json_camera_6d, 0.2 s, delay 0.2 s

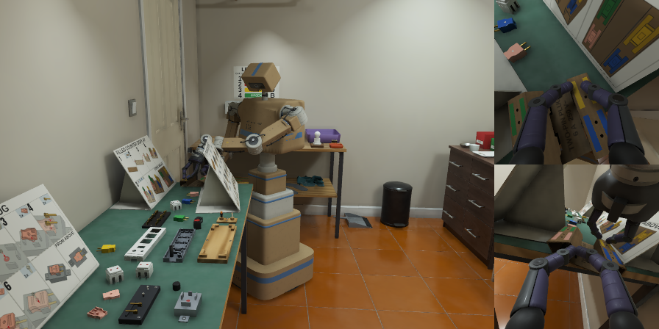R -231 56 2086, -16 24 -96, -95 -30 9, 0, tips 0 -8 145, 0 4 146. L -321 66 1998, -40 82 -40, -82 -13 55, 11, tips 0 15 147, 0 -13 146. Base. Camera 587, 0 -97 -24
{"right": {"position": [-0.231, 0.056, 2.086], "rotation": [0.263, -0.925, -0.276, -0.951, -0.296, 0.086], "gripper": 0.000, "thumb": [0.000, -0.008, 0.145], "index": [0.000, 0.004, 0.146]}, "left": {"position": [-0.321, 0.066, 1.998], "rotation": [-0.404, -0.554, -0.728, -0.822, -0.130, 0.555], "gripper": 0.011, "thumb": [0.000, 0.015, 0.147], "index": [0.000, -0.013, 0.146]}, "base": [0.000, 0.000, 0.000]}

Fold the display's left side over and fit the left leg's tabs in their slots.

{"right": {"position": [-0.238, 0.064, 2.089], "rotation": [-0.001, -0.972, -0.236, -0.987, -0.036, 0.154], "gripper": 0.000, "thumb": [0.000, 0.013, 0.133], "index": [0.000, -0.025, 0.126]}, "left": {"position": [-0.320, 0.071, 1.999], "rotation": [-0.408, -0.547, -0.731, -0.823, -0.126, 0.553], "gripper": 0.010, "thumb": [0.000, 0.015, 0.146], "index": [0.000, -0.012, 0.146]}, "base": [0.000, 0.000, 0.000]}
